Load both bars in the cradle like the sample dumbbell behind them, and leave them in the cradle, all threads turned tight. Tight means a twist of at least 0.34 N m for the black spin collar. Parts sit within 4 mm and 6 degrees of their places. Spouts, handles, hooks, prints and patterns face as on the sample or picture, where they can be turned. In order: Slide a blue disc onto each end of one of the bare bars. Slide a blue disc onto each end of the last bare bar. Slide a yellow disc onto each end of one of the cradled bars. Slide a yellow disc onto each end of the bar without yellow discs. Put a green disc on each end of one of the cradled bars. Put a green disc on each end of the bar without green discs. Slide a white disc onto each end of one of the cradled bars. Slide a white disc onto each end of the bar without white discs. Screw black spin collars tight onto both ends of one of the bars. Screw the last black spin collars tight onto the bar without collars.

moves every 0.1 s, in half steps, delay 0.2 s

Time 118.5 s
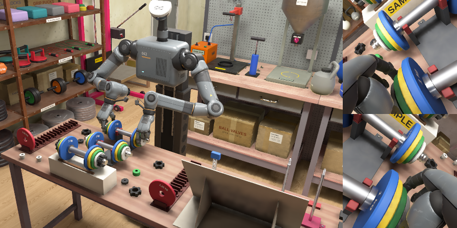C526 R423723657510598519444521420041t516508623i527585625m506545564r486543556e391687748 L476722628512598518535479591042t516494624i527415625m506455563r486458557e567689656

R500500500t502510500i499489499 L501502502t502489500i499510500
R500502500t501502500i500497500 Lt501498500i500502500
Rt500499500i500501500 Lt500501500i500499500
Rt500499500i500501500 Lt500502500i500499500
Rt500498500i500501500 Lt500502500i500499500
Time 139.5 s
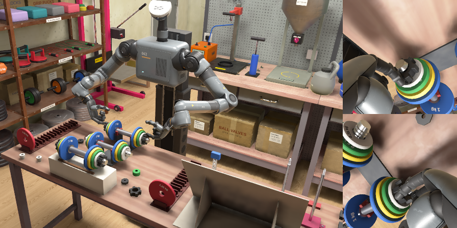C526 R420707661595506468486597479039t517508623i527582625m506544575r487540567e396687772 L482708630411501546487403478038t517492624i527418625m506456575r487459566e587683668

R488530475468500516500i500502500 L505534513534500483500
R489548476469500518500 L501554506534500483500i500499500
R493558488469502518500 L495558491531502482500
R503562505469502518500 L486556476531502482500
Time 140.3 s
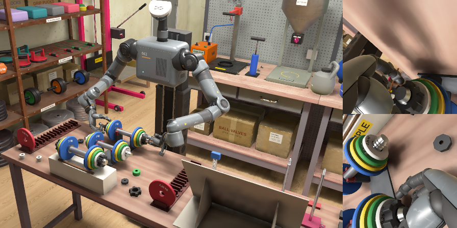C526 R419723659592515464465570438041t517508623i527585625m506544575r487540567e408693780 L480723627412501547466430437041t517493624i527414625m506456575r487459566e574685656

hold
hold
hold
Rt500505500i500495500 L498500501t500496500i500505500
R502500499t500511500i499489500 L498500501t500490500i499510500
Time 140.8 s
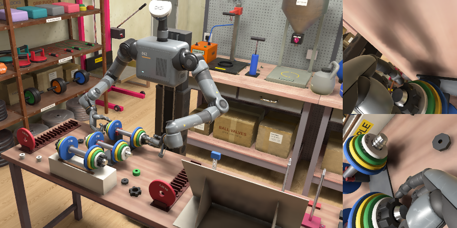C526 R419723659592515463464569438041t517508623i527585625m506544575r487540567e409693781 L480723627412502547465431437041t517493624i527414625m506456575r487459566e572685655

Rt500511500i499489500 Lt500490500i499511500
Rt500509500i500496500 Lt500491500i499512500
Rt500507500i500502500 Lt500493500i499510500
Rt500501500i499492499 Lt501493499i499512497m500500499r500500499
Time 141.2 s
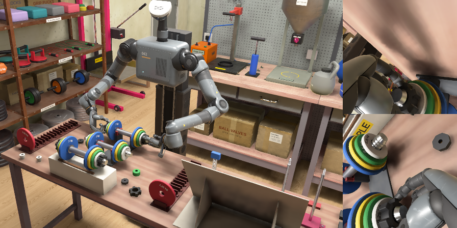C526 R419724659592515463464569438028t517517624i526578625m506544575r487540567e409693781 L480723627412502547465431437027t517484624i526424625m506456575r487459566e572685655

Rt501513497i498478495m500500497r500500498 Lt502481496i498523493m500500497r500500497
Rt502525493i497466490r500500497 Lt503475493i498529489
Rt503529492i497467489m500500497 Lt503474492i497531488m500500497r500500497
Rt506533490i498469489m500500497r500500497 Lm500500497r500500497
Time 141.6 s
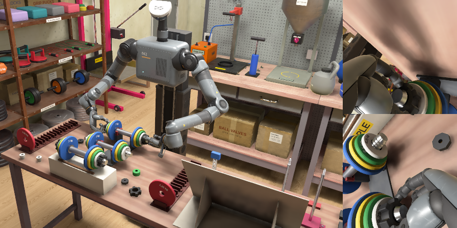C526 R420724659592515463464570438022t515519623i526573624m506544573r487540565e409693781 L480724627412502547465431437021t516479623i526427625m506456573r487459565e572686655

Rm500500497r500500497 Lt504475493m500500497
R500498500502500499500m500500497r500500497 L501498497498500501500m500500497r500500497
R498498501510500494500t507526493i498475492m500500497r500500497 L501498497488500507500m500500497
R498500501521500488500t507518497i498482496m500500497 L502498499476500514500t505475493m500500497r500499497
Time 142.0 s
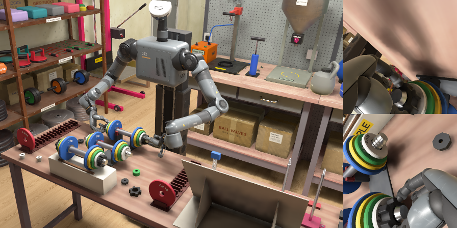C526 R420724659592515463464570438020t513521623i526571624m506544569r487540562e409693781 L480724627412502547465431437020t515479623i526428625m506456569r487459561e572686655

R498500501528500484500t508516497i499484496m500500497r500501497 L502498499472498516500
R498498501530500483500t507520496i498480495m500500497 L502498499470498517500m500500497r500499498
R500498500528500484500t506524494i498476493 L501500497470500517500
R500498500528500484500t506527492i498473491m500501498r500501499 L501500497472500516500
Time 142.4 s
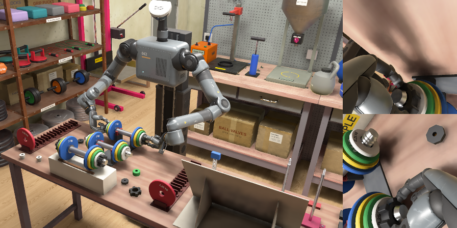C526 R420724659593512465471582451021t515520623i526572625m506544565r487541558e406693778 L480724627411502546472419449020t515479623i526428625m506456566r487458558e575686658

R500498500524498486500t507529491i498470489 L503500496474498515500e515506526
R500498500521498488500t508532489i497467487r500501499 L503500496476498514500
R498498501521498488500 L500500496477498513500
R498498501520500487500 L500500496479500512500
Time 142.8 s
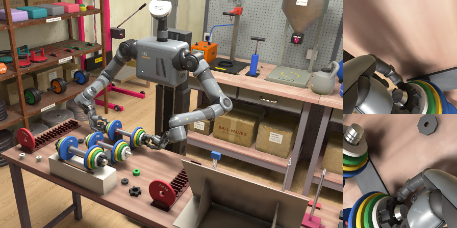C526 R420723659594509467480592467020t513522623i526572625m506545563r487542557e402692774 L480724628411501546481408466021t518480623i526428625m506456564r487458557e579686663

R498500501515500490500t511531490 L501500493483500510500
R498500501512498493500 L501500493486498508500
R498500501510498494500 L499500494488498507500t498473492i498529489m500499500r500499499
R498498501508498493500 L498500492490498506500
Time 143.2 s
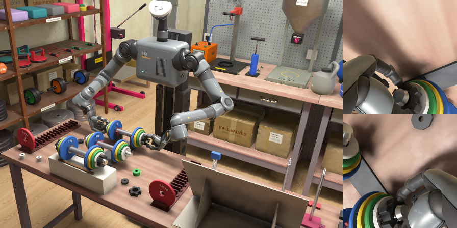C526 R420723659594507467486597478020t511522623i526572625m506545563r486542556e400691771 L480724628412501547487404477021t521480623i526428625m506456564r487458557e581687667

R498498501508498493500t514531490 L500500491489498504500t497467490i497535487
R497498499510498492500 L501500493487498505500
R498498501510498492500 L498500492488498507500
R500500500498500501500t515531490 L499500498502500499500t495467489
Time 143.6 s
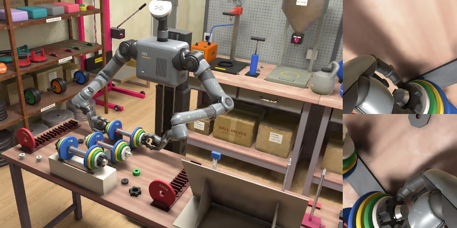C526 R420723659595506468488598483020t510523623i526572625m506545563r486542556e399691769 L480724628411501546489402481022t521480623i526429625m506455564r486457556e582687668

hold
Rt516531489i497467487
hold
hold
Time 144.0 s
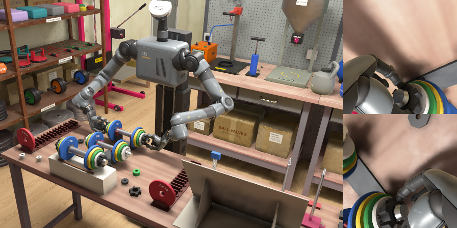C526 R420723659594506468487597482020t512522623i526572625m506545563r486542556e399691770 L480724628412501547488403479022t519481623i526429625m506455564r486457556e581687667

Rt511521495i498477493 L498500501t497478495i498523493
R500500500t502505499i499494499 L497500502t499495499i500506499
Rt500499500i500501500 Lt500501500i500499500
R502500499t500499500i500501500 Lt499501500i500499500
Rt501498500i500502500 Lt498501500i500498500
Ri500502500 Lt498502500i500498500
Rt504491500i501507500m500499503r500499502 Lt497506500i500493500m500501503r500501502
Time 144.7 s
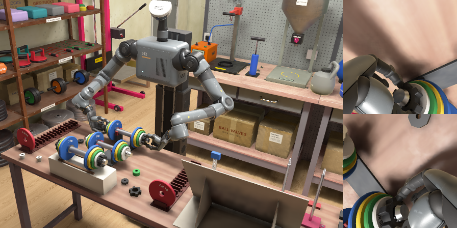C526 R420723659594506468488598482023t510520623i526574625m506545563r486542556e399691769 L480724628411501546489403481025t521483624i526427625m506455564r486457556e582687668

R498498501t506490501i501509500m500500506r500499505 L499500498t496506500i501491500m500500506r500502506
R488498507t508490501i501509500m500500506r500500506 L510498492t495506500i501491500m500500506r500502507
R473498513t506496501i500504500m500500506r500499506 L526496485t495503499m500500506r500502506
R458486523t502501500i500498500m500500505r500499505 L546484476t499499500i500501500m500500505r500501505
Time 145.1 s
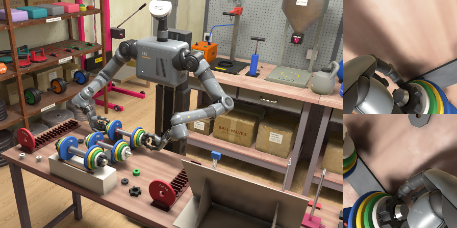C526 R420723659595506468488598483035t514512623i527581625m506545567r487541560e399691769 L480724628411501546489402481033t518488624i527420625m506456568r487459560e582687668

R445474528501500502500t499503500i499496500m500499505r500499504 L556472469t501497500m500500504r500500503
R445472517499498507500t499503500i500496500 L545472461494506497500
R450478500502496515500 L525478454484510493500i500501500
R459488479502492524500 L505488447478514489500i500501500
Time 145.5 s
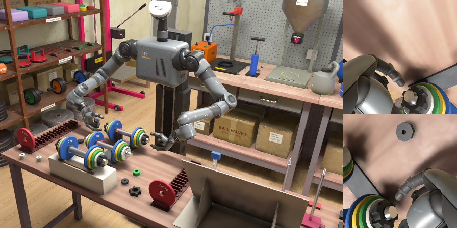C526 R410719664594507468487598483034t517512623i527581625m506544574r487540566e396688772 L490720622412502547489402482033t517488623i527420625m506456574r487460566e585684668

R466494464503490530500 L490494446473518488500
R469498457502490533500 L485496444470520487500
R471498457503490535500 L486496446470520487500
R474498457502490536500 L484496447470520487500
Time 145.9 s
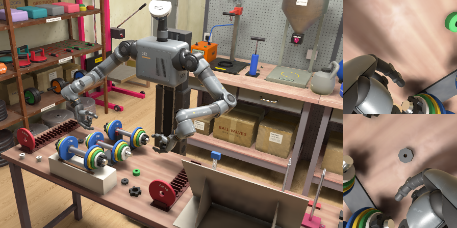C526 R401717659593525474470594483032t517513624i527579625m506544575r487540566e390684767 L491718611418518555480402502032t517487623i527420625m506456574r487460566e583680659

R472500458502490536500 L484498447470518487500
R472502458502490536500 L484498447469518485500
R474500457502492536500 L484498447469518485500
R474500457502492536500 L484498447470520487500
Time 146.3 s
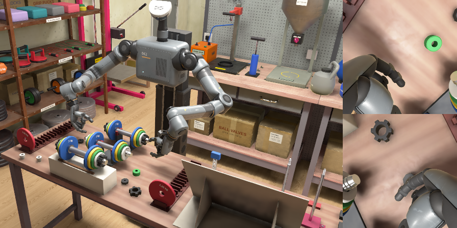C526 R395718650585549482448583481032t517513624i527579625m506544575r487540566e385680756 L488718599430538560472408526032t517487623i526421625m506456574r487460566e576676648

R474502457503490535500 L483498450470520487500
R476502456503490535500 L483498450470518487500
R476502456502490536500 L482500448470518487500
R475502459502490536500 L483500450470518487500
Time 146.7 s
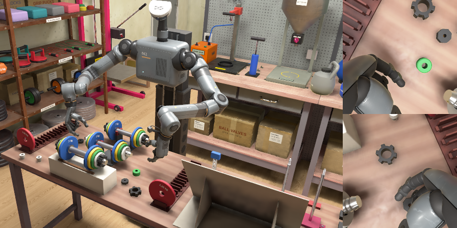C526 R389719641570570489429567478032t517513624i527579625m506544575r487540566e382677745 L485718587444559559469420551032t517487623i526421625m506456574r487460566e568673640

R477502458502490536500 L483498450470518487500
R477502458502490536500 L483498450470520487500
R477504458502490536500 L485500449470520487500
R477506458502492536500 L484502451468518488500
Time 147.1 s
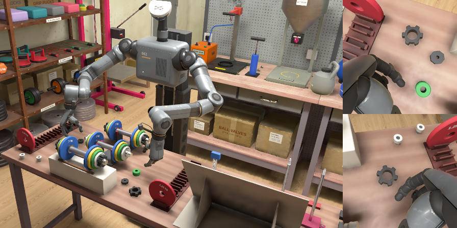C526 R382721632550587495416546473032t517513624i527579625m506544575r487540566e382674734 L482718576459576551470436571032t517487623i526421625m506456574r487460566e561670635

R477506458502492536500 L484500451468518488500
R477506458502490536500 L484500451470518487500
R477506458503490535500 L483502450470518487500
R479510462501490531500 L482504451470520487500
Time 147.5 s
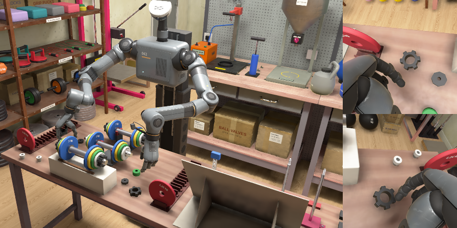C526 R376722622525597499408523468032t517513624i527579625m506544575r487540566e384672724 L480719564474589537477457587032t517487623i526421625m506456574r487460566e555668631

R482514469501492527500 L484504451470520487500
R489520483501496518500 L485502453468518488500
R495520491499498510500 L484504454468518488500
R499516498 L486506458471518489500
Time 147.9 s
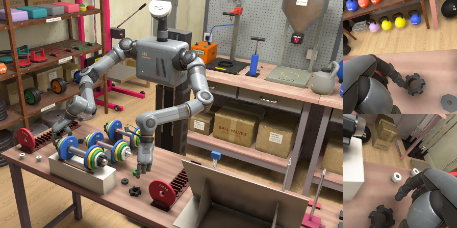C526 R371725615503600502408504462032t517513624i527579625m506544575r487540566e387670716 L477720552488598519487480597032t517487623i526421625m506456574r487460566e548666629

L489510463476514490500
L493518474484510493500
L498524488492504498500
L498516497496502500500
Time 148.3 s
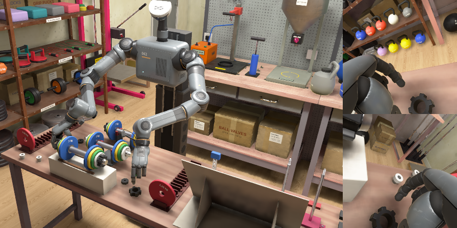C526 R370727614501600501408501461032t517513624i527579625m506544575r487540566e388671715 L474721543498600501498499600032t517487623i526421625m506456574r487460566e543666628

hold
hold
hold
hold
R499510503500498500500t500496500i501504500 L501510502t500503500i500497500e501496497
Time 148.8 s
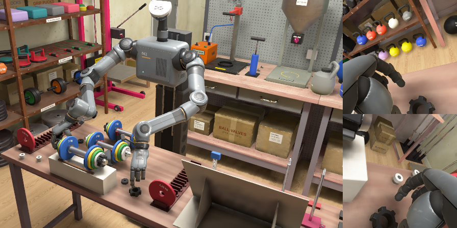C526 R370727614501600501408501461032t517513624i527579625m506544575r487540566e388671715 L474724542499600498500502600032t517487623i526421625m506456574r487460566e542667629

R500524504498498501500t500495500i501506500 L501520502502500499500t500506500i501494500
R500536504t500495500e502506503 L501532502503502498500
R499540503498498501500 L497542504
R498536501 L497544504502502499500
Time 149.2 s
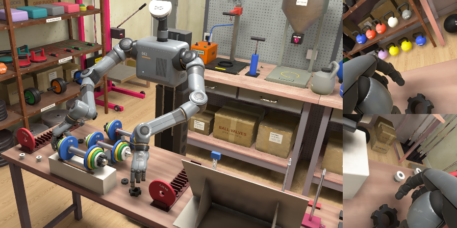C526 R370731615500600501408501461038t517509624i527584625m506544575r487540566e389672715 L474727542499600499500501600038t517490623i527416625m506456574r487460566e541667628

R501528502 L499540503
R503514501 L501530502
R501504502 L501522502
hold
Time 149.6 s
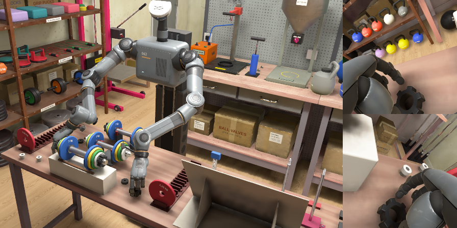C526 R370738615500600500408500460040t517508624i527585625m506544575r487540566e390674715 L474736542500600500501500600040t517492623i527415625m506456574r487460566e538670630

R500500500 L500504500
hold
hold
hold
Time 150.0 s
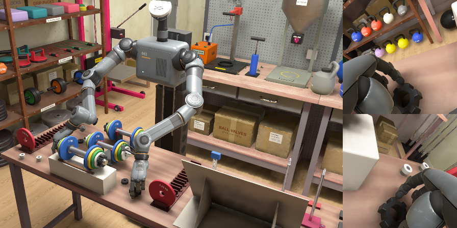C526 R370738615500600500408500460041t517508624i527585625m506544575r487540566e390674715 L474739542500600500501500600040t517492623i527415625m506456574r487460566e537671630

hold
hold
L501498502
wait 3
Rt500506500i500494500 Lt500493500i500505500
R500502500t500512500i499489500 L500502500t500487500i499511500
Rt500512500i499488500 Lt500487500i499511500
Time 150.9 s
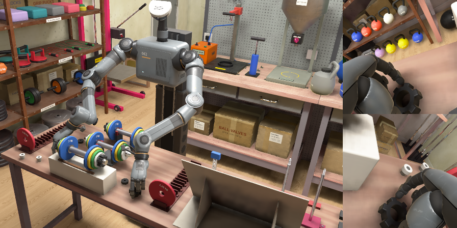C526 R370738615500600500408500460040t517508624i527585625m506544575r487540566e390674715 L474738543500600500501500600040t517492623i527415625m506456574r487460566e537671630

Rt500509500i499488500 Lt500491500i499512500
Rt500507500i499493500 Lt500493500i500506500
Rt500499499i500497499 Lt500501500
Rt501506499i499491498m500500498r500500498 Lt501493498i499510497m500500498r500500498
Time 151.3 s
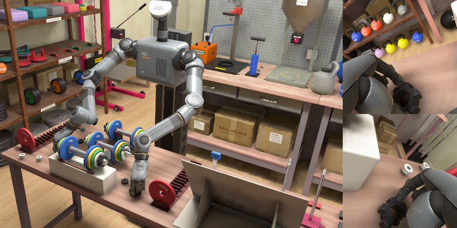C526 R370738615500600500408500460024t517518624i526573625m506544575r487540566e390674715 L474739543500600500501500600023t517481624i526426626m506456574r487460566e537671631

Rt501510498i499488497m500500497r500500497 Lt502486497i499517495m500500497r500500497
Ri499490498m500500497 Lt502484496m500500497r500500497
Rt501509499i499492499m500500497r500500497 Lt503480496i499518496m500500497r500500497
Rt502509499m500500497r500500497 Lm500500497r500500497
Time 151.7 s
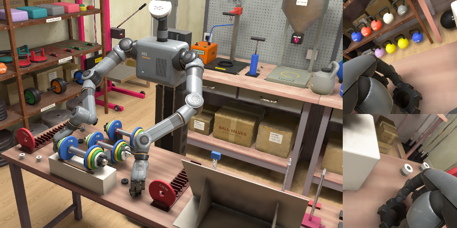C526 R370739615500600500408500460023t516518623i526571625m506544572r487540564e390674715 L474739543500600500501500600022t516481623i526429625m506456572r487460564e537671631

R500496500m500500497 L498496501m500500497r500500497
R500486500m500500497r500500497 L500484500m500500497r500500497
R498470501 L500470500501500502500
R502458503499502494500m500500497r500501497 L502458503505496502500m500500497r500499498
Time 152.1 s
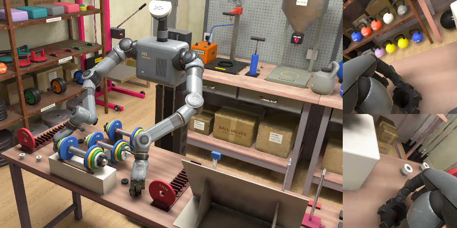C526 R370738615500600500408500460023t516518623i526571625m506544569r487540561e390674715 L474738543500600500501500600022t516480623i526429625m506456568r487460560e537671630

R504454507497506486500 L502452508512492505500
R506464510496508477500m500500497r500501498 L502462515520488507500m500500497r500499498
R507478512497510470500 L503476521526484510500
R507486512497512465500 L502486524529480511500
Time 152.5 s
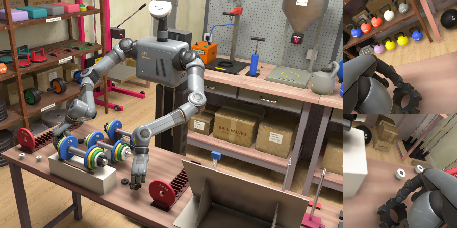C526 R371729616507600498407506463023t516518623i526571625m506544566r487541558e388672717 L474729544497600506497494600022t516480623i526429625m506456565r487459558e540669629

R510492513496512463500m500501499r500501499e490498519 L502492524529480511500i499519494m500499499r500499499
R510496515494512464500e489500522 L502494524530480513500
R509494516494514464500i499491498 L502494524530480513500
R509496516493514463500 L502494524530480513500t504482497i498518495
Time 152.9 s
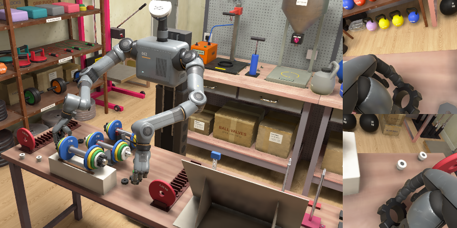C526 R374727619532594493409529470023t516518623i526571625m506544564r486542556e385672721 L474727550486596526485472595022t516481623i526429625m506455563r487458556e540667628

R510496515493512463500 L503494526531480510500
R510496515496512463500 L503496526531480510500e498492497
R510496515497512465500 L503496526530480513500
R510500515494512464500 L505498525530480513500t504481496
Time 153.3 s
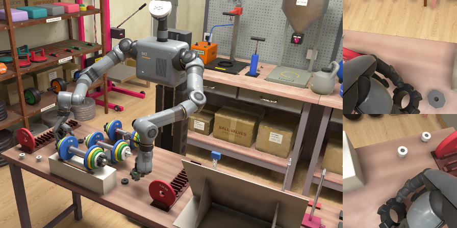C526 R377725621556581484418552476024t516518623i526571625m506545563r486543556e384674726 L474725556471585543475450583022t516481623i526429625m506455563r486457556e539667628

R510498515494512464500 L505498525530480513500
R511500517494512464500 L503498526530482513500
R513500516494512464500 L504498528529482511500
R513500516494512464500 L504498528529480511500
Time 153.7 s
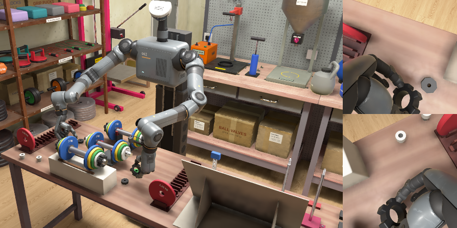C526 R380724624574563476433571480024t516518623i526571625m506545563r486543556e385676730 L474724562455570555470430565022t516481623i526429625m506455563r486457556e539667628

R513500516496512463500 L504498528530480513500
R513500516496512463500 L504498528532480512500
R513500516494512464500 L504498528532480512500
R513502516494512464500 L502500529530480513500
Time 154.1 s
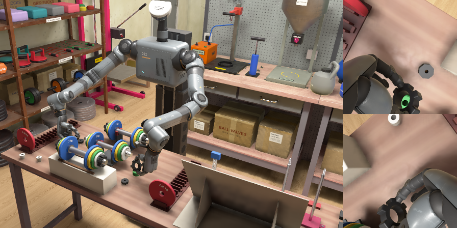C526 R383723627585540466453586482024t516518623i526571625m506545563r486543556e386680734 L474724568441552561469415542022t516481623i526429625m506455563r486457556e541668629

R515502515494512464500 L503500530530482513500
R515500515495512466500 L505500529530482513500
R514500513495510471500 L505500529530480513500
R509500509496508477500 L502500529530480513500
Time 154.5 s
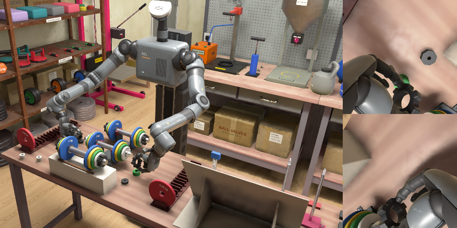C526 R386723630589514457476595482024t516518623i526571625m506545563r486543556e389685738 L474723575427531561474405517022t516481623i526429625m506455563r486457556e543672631

R506500506497504486500 L503500530529480511500
R502500503499502494500 L502500529527482512500
L503500526526484510500
L501500518518488508500
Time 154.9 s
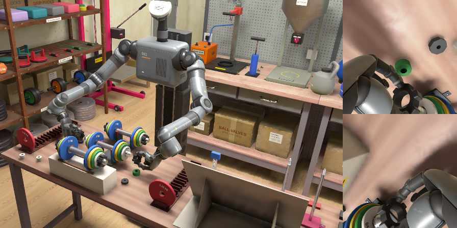C526 R388722632588500452489597480024t516518623i526571625m506545563r486543556e392688741 L474722581416511554482402492022t516481623i526429625m506455563r486457556e548677635

L501500511512492505500
L499500507
L499500503
hold
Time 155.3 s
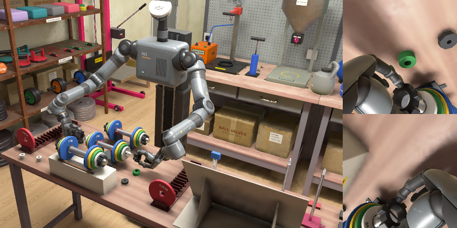C526 R388722632588500452489597480024t516518623i526571625m506545563r486543556e392688741 L474722584412500547488403479022t516481623i526429625m506455563r486457556e551680639

Rt503509499
R502500499
R505502497 L496502505
R510504494 L489506509
R518504488 L480508513500498500500
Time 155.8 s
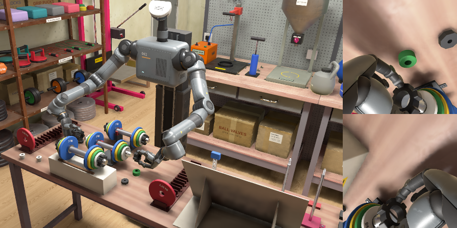C526 R388722632588500452489597480024t517518623i526571625m506545563r486543556e392688741 L474722584412500548488403479022t516481623i526429625m506455563r486457556e551681639

R523506485 L477508515
R522504486 L478506514
R517500490500502500500e502500499 L481502511
R516498491e500498500 L483500510
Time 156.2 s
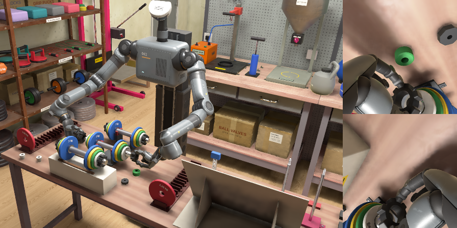C526 R392724629588500452489597480024t518518624i526571625m506545563r486543556e393689740 L470724587412500547489403479022t516481623i526429625m506455563r486457556e550682640

R517500493 L483500511t505481496
R514500492 L487500510
R510500494 L490500506
L495500503
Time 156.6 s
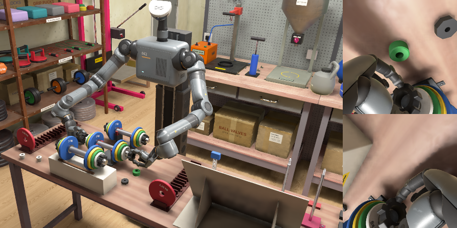C526 R395724627587500451489597480024t518518624i526571625m506545563r486543556e394689740 L466724589412500547489403479022t516481623i526429625m506455563r486457556e549683641

R503500498t501510499i499491498
Rt501512498i499489497
Rt501514498i499487497
Rt502517497i499485496 L497500502498500501500
R502500499510500494500t502518496i498483495 L497500502490500506500
